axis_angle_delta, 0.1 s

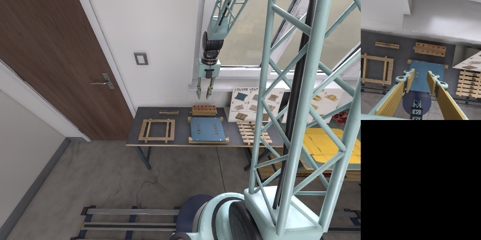R 735 47 305, 1 -2 -100, -1 -100 2, 46. Base. Head 0 50. Camera 57 210 848, 64 0 -77, 0 -100 0

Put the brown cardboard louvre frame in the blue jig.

position: -2.0 6.3 -1.7; rotation: 0.96 0.28 0.08 1.2; gripper: 4.5
base: 0.0 0.0 0.0
